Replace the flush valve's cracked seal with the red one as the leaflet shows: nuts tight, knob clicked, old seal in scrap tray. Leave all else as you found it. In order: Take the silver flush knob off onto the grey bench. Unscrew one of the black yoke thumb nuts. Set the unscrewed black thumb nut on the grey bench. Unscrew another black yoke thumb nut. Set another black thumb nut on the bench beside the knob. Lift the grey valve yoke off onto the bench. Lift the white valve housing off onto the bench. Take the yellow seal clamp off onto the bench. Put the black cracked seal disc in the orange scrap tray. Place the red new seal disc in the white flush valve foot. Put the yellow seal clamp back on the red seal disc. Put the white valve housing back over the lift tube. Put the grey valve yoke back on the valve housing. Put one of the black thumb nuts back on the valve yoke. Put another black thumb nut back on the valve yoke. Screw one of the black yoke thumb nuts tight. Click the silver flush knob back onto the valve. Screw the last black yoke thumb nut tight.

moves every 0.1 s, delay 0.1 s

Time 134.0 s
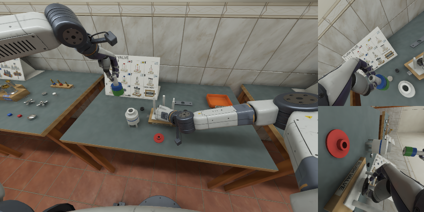C544 R505620357511560579401498515016t515525624i515568625m506543574r490540566l478539560e600560303 L448562361500600500486500401017t516471624i524439625m506439625r490457556l478458551e378523286 E503545

R501504505
R500504501
hold
hold
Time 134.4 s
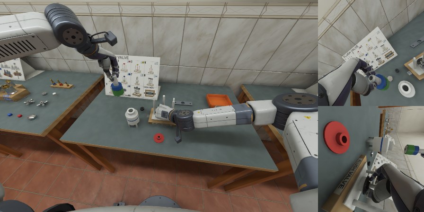C544 R506621359511560579401498515016t514525624i515568625m506543574r490540566l478539560e600561303 L448562361500600500486500401017t516471624i524439625m506439625r490457556l478458551e378523287 E503545

Rt501505500i500497500
hold
Rt502505500i500496500
R500501500t502505500i500496500
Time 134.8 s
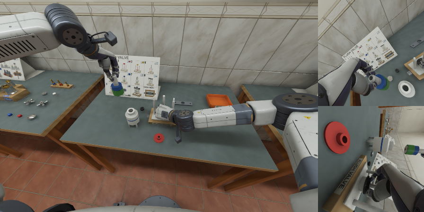C544 R506621359511560579401498515012t513528624i515567625m506543574r490540566l478539560e600561303 L448562361500600500486500401017t516471624i524439625m506439625r490457556l478458551e378523287 E503545

Rt501505500i500496500
Rt501505500i500498500
Rt502503499i501497499
Rt502507498i501493498m500500498r500500498l501500498
Rt502509497i501491497m500500497r500500497
Ri501491498m500500497r500500497l501501497
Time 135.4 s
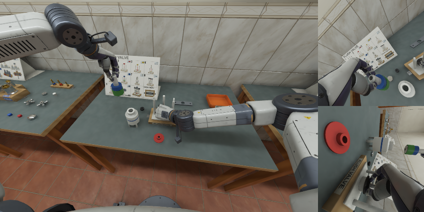C544 R506621359511560579401498515008t513531624i515564625m506543573r490540565l479539559e600561303 L448562361500600500486500401017t516471624i524439625m506439625r490457556l478458551e378523287 E503545

Rm500500497r500500497
Rm500500497r500500497l501500498 Li498508497m500503499
Rm500500497r500500497l500500498
hold
R500495500t502509498m500500497r500500497l500500498 Lt501493499i499505499m500502500
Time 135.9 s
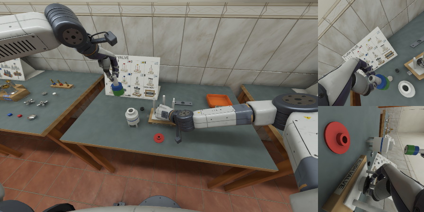C544 R506621359510560579401498515008t513531624i515564625m506543569r490540560l479540555e600561303 L448562361500600500486500401017t515471624i523439625m506439625r490457556l478458551e378523287 E503545

R500484500 Lt501493498
R500473500t501507498i501493498m500500497r500501498l500501498 Lt501492498
R500467500t501504499i501496499m500501498
R500466500m500501500r499502500l500501500e500470499
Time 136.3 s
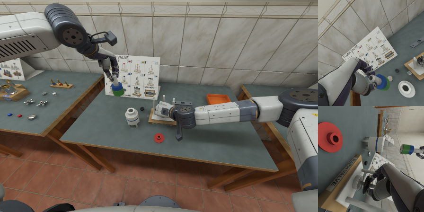C544 R506614358511560579401498515008t514531624i515564625m506543565r490540558l479540553e601557303 L448562361500600500486500401018t515471624i523438626m506439626r490457556l478458551e378523286 E503545

R499466501m500500502r499501501l500500501
R499466501t500504499i500496499r500501502l500500502
R500467500
R500466500
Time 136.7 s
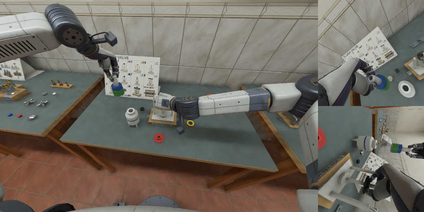C544 R506600359511560579401498515009t515530624i515564625m506544567r490542559l478541554e601546302 L448563361500600500486500401018t515471624i523438626m506439626r490457556l478458551e378523286 E503545

R500467500e501470493
R501468500
R502470501
R511479505499501500500
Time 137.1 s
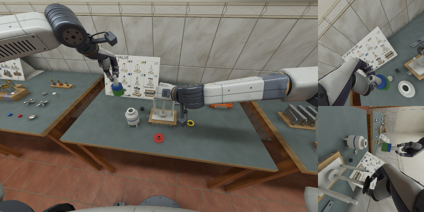C544 R506587359511560579401498515009t514530624i515564625m506544567r490542560l478541554e602534299 L448562361500600500486500401018t515471624i523438626m506439626r490457556l478458551e378523286 E503545

R526490511499502501500
R537501515499506501500
R542508517498510501500
R544514518497512501500e517508488
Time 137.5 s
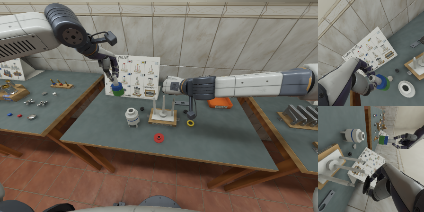C544 R517583363514561578402497520009t514530624i515564625m506544567r490542560l478541554e607531294 L448562361500600500486500401018t515471624i523438626m506439626r490457556l478458551e378523286 E503545

R547516519498512501500e519510486
R549517520498510501500e519512485
R550517520498509501500e519512484
R550518520498509501500e516512486
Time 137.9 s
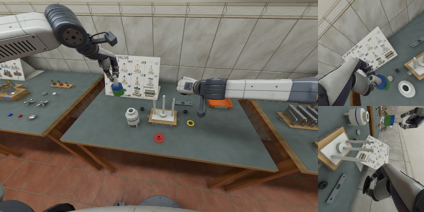C544 R538590371525564572407496536009t514530624i515564625m506544567r490542560l478541554e615535288 L448563361500600500486500401018t515471624i523438626m506439626r490457556l478458551e378523286 E503545

R550518520499509500500e513511488 Lt500493499r500500501l500500501
R550517521499509500500e511508489
R550517520498509501500
R550517520498510501500
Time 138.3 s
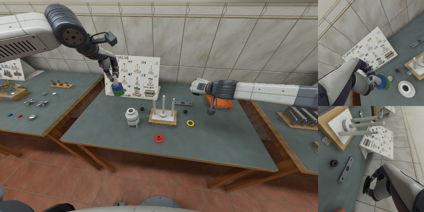C544 R559598379533566567412496547009t514530624i515564625m506544567r490542560l478541554e621540283 L448563361500600500486500401018t515472625i523439626m506439626r490457557l478458552e378523286 E503545

R550517520498510501500
R549517521499509501500
R551518521499509501500
R550518521498509501500e498502503
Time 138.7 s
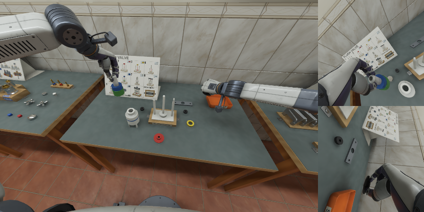C544 R580605387541568560419496559009t514530624i515564625m506544567r490542560l478541554e623543280 L448563361500600500486500401018t515472625i523439626m506439626r490457557l478458552e378523286 E503545

R550517521498511501500e495501507
R547516520498511501500
R544518518498510501500e494509510
R537518515499508500500t499505499i501495499m500500501e495513509
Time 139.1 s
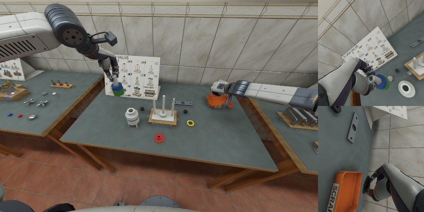C544 R601612394548571551429497570009t514530624i515564625m506544567r490542560l478541554e622544282 L448562361500600500486500401018t515472625i523439626m506439626r490457557l478458552e378523286 E503545

R530520511499505500500t499506499i501494499e496514507
R518515507t499507498i501493498m500501499r500500499l501500499
R509508504t500504499i500495499m500501499
Rm500501500
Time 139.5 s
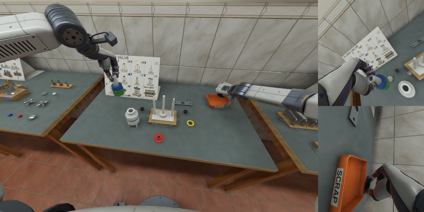C544 R612620398551572548433498574008t513531624i515564625m506544566r490542559l479541554e620549286 L448563361500600500486500401018t515472625i523439626m506439626r490457557l478458552e378523286 E503545

Rt501504499m500500501r500500501l500499501
hold
R500501499
R500510498
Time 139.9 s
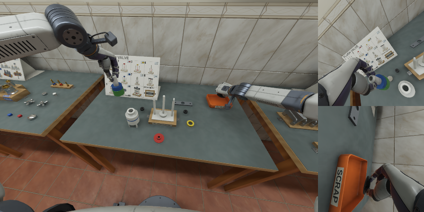C544 R612620399551572548433498574009t513530624i515564625m506544567r490542560l479540555e620549286 L448563361500600500486500401018t515472625i523439626m506439626r490457557l478458552e378523286 E503545

R501519497
R502525497 Lt502492497i500504498m500503498
R501523499
R500517500
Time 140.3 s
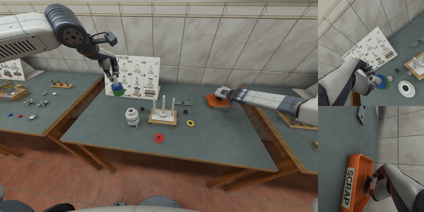C544 R612628397551572548433498574009t513530624i515564625m506544567r490542560l479540555e620554286 L448563361500600500486500401017t515471624i524438625m506439625r490457557l478458552e378523286 E503545

R499511500t501503499i501497499m500500501
Rt500501500i500499500
R500501500t500499500i500501500m500500499
Rt500497500i500503500m500500499
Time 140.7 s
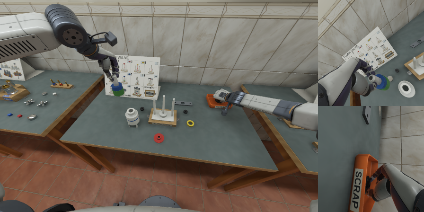C544 R612631398551572548433498574010t513530624i515565626m506544567r490542560l479540555e620559286 L448563361500600500486500401017t516471624i524438625m506439625r490457557l478458552e378523286 E503545

Rt500495500i500505500 Li499506498r500500499l500500499
Rt501492500i500507500m500499503r500500502l500500502
Rt501494500m500498504r500498503
Ri500502500m500500506r500498503
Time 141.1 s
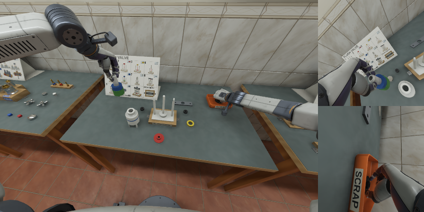C544 R612631398551572548433498574019t514523624i515571626m506543568r490542561l478540556e620559286 L448563361500600500486500401017t515471624i524439625m506439625r490457556l478458551e378523286 E503545

Rt501499500r500499503l500500502
Rt501500500m500501503
Rr500500502l500500502
hold
R500498500
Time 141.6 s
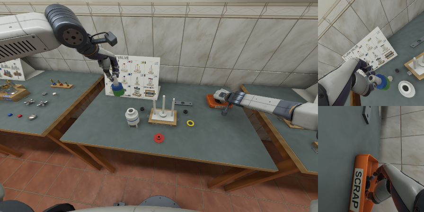C544 R612631398551572548433498574021t515522624i515572626m507543574r490540565l478540559e620559286 L448563361500600500486500401017t515471624i524439625m506439625r490457556l478458551e378523286 E503545

R500488500m500500501l501499501
R500476500t500504500i500496500
R500468500i500495499m499500500l501500500
R497469498i500496500
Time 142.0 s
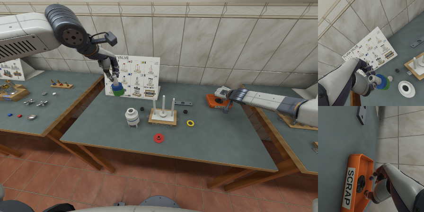C544 R612625398551572548433498574018t515524624i515570626m507543574r490540566l479539560e620555285 L448563361500600500486500401017t515471624i524439625m506439625r490457556l478458551e378523286 E503545

R486475490500499500500t500503499i500496499
R473484481500497500500t500499500i499501500
R463492474501493499500t500504499i500496499m501500500e513501482
R457497470502489499500t501507499i501493499m501500497r500500497l500500497e512503483
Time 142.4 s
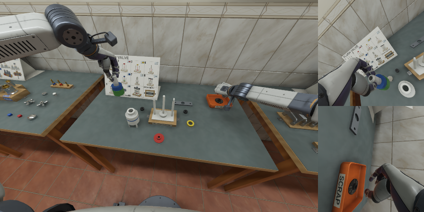C544 R604616392549571550431497572015t515526624i515568625m506543574r490540566l479539559e623549281 L448563361500600500486500401017t515471624i524439625m506439625r490457556l478458551e378523286 E503545

R454502468502489499500e511507484
R454504467502491499500t500497501i499504501m500500501r500500501l500500501e508510488
R452506466502491499500l500500502
R453505467502491500500
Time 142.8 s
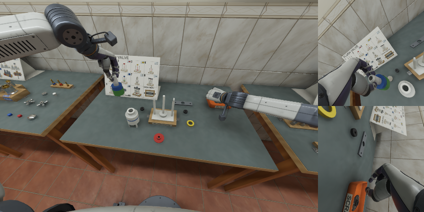C544 R585616380543569559421497561009t515530624i516565625m507543573r491540564l479539558e628552275 L448562361500600500486500401017t515471624i524439625m506439625r490457556l478458551e378523286 E503545

R453505467501492500500l500500501
R452505466501492499500
R452505467502492499500
R452505467502491499500e495508508
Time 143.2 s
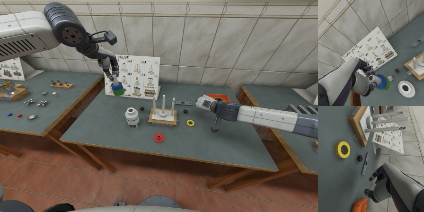C544 R565618366536567565414496551014t515526624i515568626m507543574r491540566l479539559e628556274 L448562361500600500486500401017t515471624i524439625m506439625r490457556l478458551e378523286 E503545

R453505467501491499500e492506512
R453505467501492499500e490509515
R452506467501492500500e487511518
R452505467502492499500
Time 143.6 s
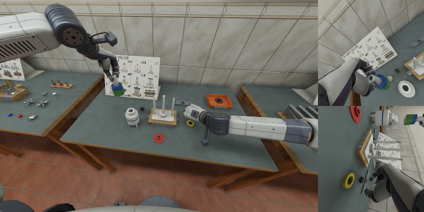C544 R545620353529565570409496541015t515526624i515568626m507543574r491540566l479539559e626560278 L448562361500600500486500401017t515471624i524439625m506439625r490457556l478458551e378523287 E503545

R453505467502492499500
R453505467501491499500
R453505467501491499500
R452504467502492499500e468517528
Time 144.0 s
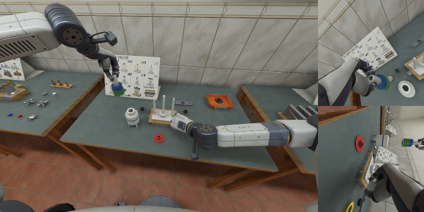C544 R525622340521563575404497529015t515526624i515568626m507543574r491540566l479539559e618567287 L448562361500600500486500401017t515471624i524439625m506439625r490457556l478458551e378523286 E503545

R453505467502492499500e464519527
R455505469502492499500e464518525
R462505473501493500500e466517519
R470502479501495500500
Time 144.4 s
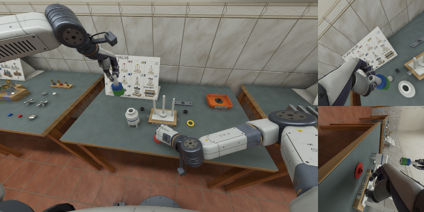C544 R505624327513560579402498518015t515526624i515568626m507543574r491540566l479539559e604575298 L448563361500600500486500401017t515471624i524439625m506439625r490457556l478458551e378523286 E503545

R483501488500497500500
hold
hold
R501500500
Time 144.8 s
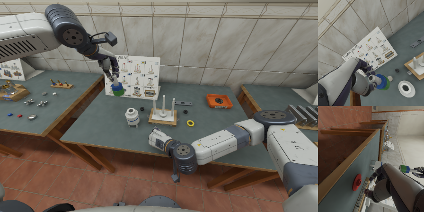C544 R499624323510560579401498515015t515526624i515568626m507543574r491540566l479539559e596578302 L448563361500600500486500401017t515471624i524439625m506439625r490457556l478458551e378523286 E503545

hold
R500507500
R500519500
R500525500
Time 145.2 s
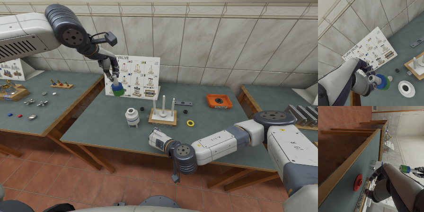C544 R499626323510560579401497515015t515526624i515568626m507543574r491540566l479539559e597579302 L448563361500600500486500401017t515471624i524439625m506439625r490457556l478458551e378523287 E503545

R500521500
R500513499
hold
hold
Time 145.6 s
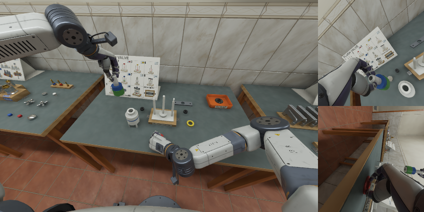C544 R499633323510560579401497515015t513526624i515568625m507543574r491540566l479539559e596584300 L448563361500600500486500401017t515471624i524439625m506439625r490457556l478458551e378523287 E503545

hold
Rt502505500i500494500
Ri501494500
Rt502505500i501493500
Rt502505500i501492499 Lt501493499i499505499l501500501
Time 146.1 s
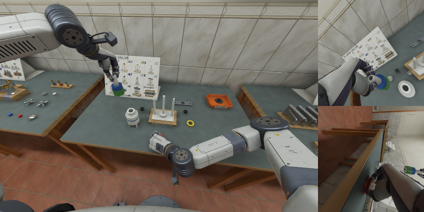C544 R499633323510560579401497514011t513529624i515566626m507543574r491540566l479539559e596585300 L448563361500600500486500401017t515471624i524439625m506439625r490457556l478458551e378523287 E503545

Rt502500500i501492499
R501503501t502502499i501494498
Rt502507498i501491497m500500498r500501498l500500499e499497502
Rt502510498m500500497r500500497l500500497
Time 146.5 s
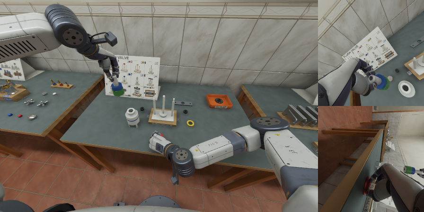C544 R499633323510560580401497514010t513528624i515563626m507543574r491540566l479539559e596585300 L448563361500600500486500401018t515472624i524439625m506439625r490457556l478458551e378523287 E503545

Rm500500497
Rt502508498i501492498m500500497r500500497l501500497
Rm500500497r500500497
Rm500500497l501501498
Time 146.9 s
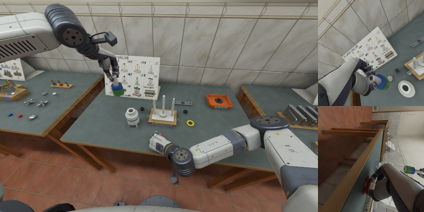C544 R499633323510560580401497514009t513530624i515563626m507544570r491540562l479539556e596584301 L448562361500600500486500401018t515472624i524439625m506439625r490457556l478458551e378523287 E503545

Rm500500497r499500497l500500498
R501501500
R501493500m500500497r500501498l500501498
R501482501
R501470507t501506499i501493498m500501498l500501499
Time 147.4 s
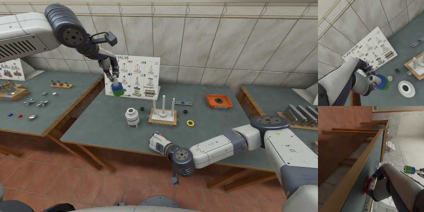C544 R499633323510560579401497515009t514530624i515563626m507544566r490540559l479540553e596583300 L448562361500600500486500401018t515472624i524439625m506439625r490457556l478458551e378523286 E503545

R502464513t501504499i501495499m500501501r499501500e504470507
R502457519t501505499r499501501l500500501e506463507
R503453521m500500502e507458505
R503450522m499499502r500500502l500499502e509457502
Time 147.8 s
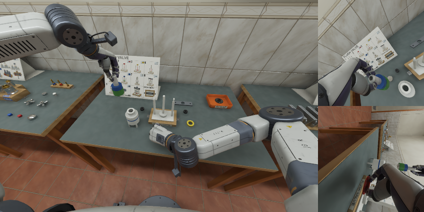C544 R500618327510560579401497515010t515529624i515563626m507545566r490541558l478541553e598572303 L448562361500600500486500401018t515472624i524439625m506439625r490457556l478458551e378523286 E503545

R504449523e508456499
R504450524e508458496 Le500500500
R504452526e509459494
R505454530
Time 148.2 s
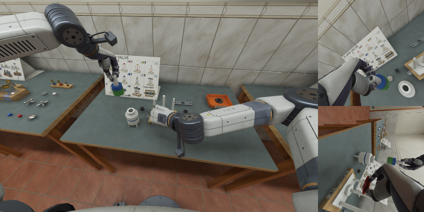C544 R501597337510560579401498515009t515529624i516563626m506544567r490541560l478540555e602554303 L448562361500600500486500401018t515472624i524439625m506439625r490457556l478458551e378523286 E503545

R506459534
R507470537
R508484537
R506502528t500506499i501494499l501500500
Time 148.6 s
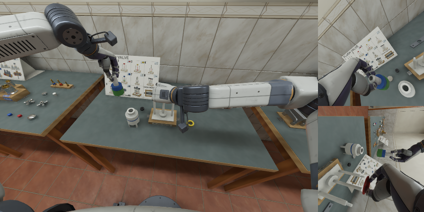C544 R504581350510560579401498515009t515529624i516563626m506544567r490541560l478540555e604541300 L448562361500600500486500401018t515472624i524439625m506439625r490457556l478458551e378523287 E503545

R503514516t500507498i501493498r500500499
R501514506t500508498i501492498m500501499l501501499
Rt500505499i500494498
hold
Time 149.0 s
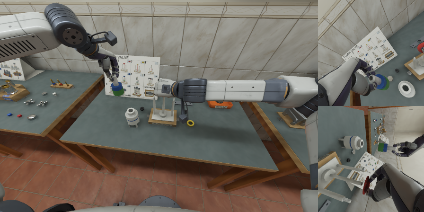C544 R505584358510561579401498515009t514529624i516563626m506544567r490541560l479540554e604544300 L448562361500600500486500401018t515472624i524439625m506439625r490457556l478458551e378523286 E503545

R500500500t501505499m500500501l500499501
Rt501506499i501495499r500500501
R500503500
R501508500
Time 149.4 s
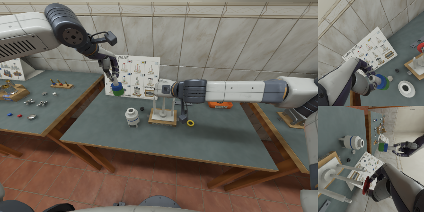C544 R506584359510560579401497515010t514529624i515562626m506544567r490541560l478540555e604544300 L448562361500600500486500401018t515472624i524439625m506439625r490457556l478458551e378523286 E503545

R502514500
R501517500e501510501
R500522500e499512502
R500529500
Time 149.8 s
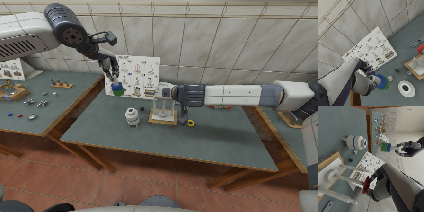C544 R506589359510560579401497515009t514530624i516563626m506544567r490541561l478540555e605547300 L448562361500600500486500401018t515472624i524439625m506439625r490457556l478458551e378523286 E503545

R500535500
R500536500
R500536500
R501536500
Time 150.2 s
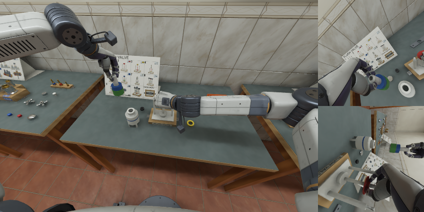C544 R506602359510561579401497515009t514530624i516563626m506544567r490541561l478540555e604557301 L448562361500600500486500401018t515472624i524439625m506439625r490457556l478458551e378523286 E503545

R500535500
R500533500e497520499
R500527500e497516499
R500518500
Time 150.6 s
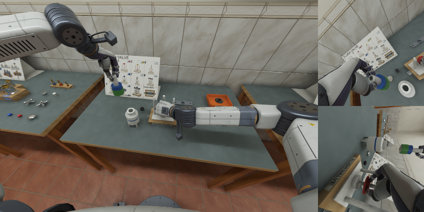C544 R506616359510560579401498515009t514530624i516563626m506544567r490541561l478540555e603567300 L448562361500600500486500401018t515472624i524439625m506439625r490457556l478458551e378523286 E503545

R500510500
R500504500
hold
hold
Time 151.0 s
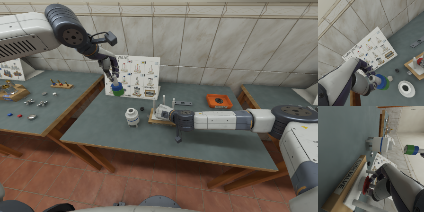C544 R506621359510560579401497515009t514530624i515563626m506544567r490541561l478540555e603571300 L448562361500600500486500401018t515472624i524439625m506439625r490457556l478458551e378523287 E503545

Rt501504499i501495499
Rt500501500i500498500
Rt500499500i500501500
Rt500497500i500504500
Rt500495500i500505500
Rt501491500i500510500m500500502r500500502l500500502
Rt502492499i500510499r500499503l501499502
Rt502493500i500508499m500500502r500499503l501499503
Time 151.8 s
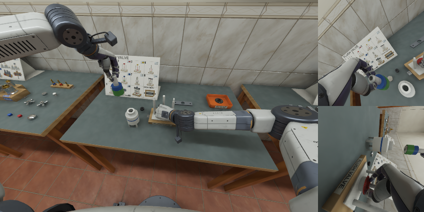C544 R506621359510560579401497515017t513524625i515568626m506544568r490541561l478540555e603571300 L448562361500600500486500401018t515472624i524439625m506439625r490457556l478458551e378523287 E503545

Rt502498500m500500502r500499503
R500500500t501502500i499500500m500499505r500500503l500500502
Rt501506500i500497500m500499503r500500501
Rt501509499i501493499m500500499r500501498l500501498
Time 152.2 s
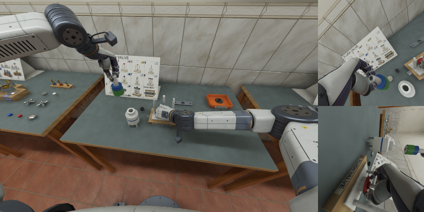C544 R506622359510560579401497515025t514519624i515575625m506544572r490540565l479539558e603571300 L448562361500600500486500401018t515472624i524439625m506439625r490457556l478458551e378523286 E503545

Rm500500497r500500497
Rt501504500i500497500m500500497r500500497
Rt501504499i500498500m500500497r500500497l500500498
Rt501505499m500500497r500500497l500501498
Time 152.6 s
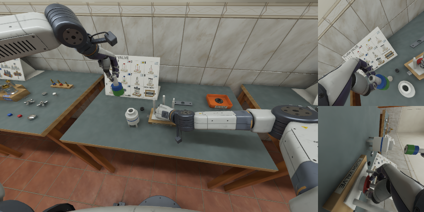C544 R506621359510560579401497515018t514523624i515570624m506543570r490540562l479540556e603571300 L448562361500600500486500401018t515472624i524439625m506439625r490457556l478458551e378523287 E503545

R499500498i500498500m500500497l501501498
R498497490m500500497r500501498l501501498
R497493480l500500498
R496490474t501501500i500503500m500500501r500500501l501500500
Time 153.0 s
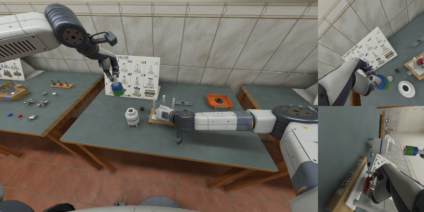C544 R506621356510560579401497515015t515526623i515568624m506543566r490541559l479541554e603571300 L448562361500600500486500401018t515472624i524439625m506439625r490457556l478458551e378523286 E503545

R498490473t500491501i500508501m500500506l500500503
R507493477t500486501i500512501m500500506r500499506l500499504
R519498484500501500500m500500506
R535504491500502500500m500500504r500500504e528496477 Lt502492498m500502500
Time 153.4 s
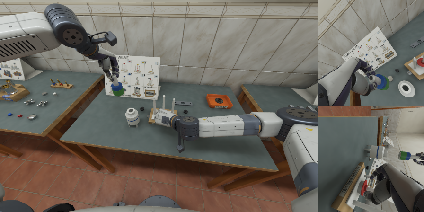C544 R507617346510560579401497515028t515517624i515577625m506543571r490540563l479540557e606571298 L448562361500600500486500401018t515472624i524439625m506439625r490457556l478458551e378523286 E503545

R545507497500503500500l500500502e534493470
R550508501500504500500
R551510503500503500500
R551511505500503500500l500499501
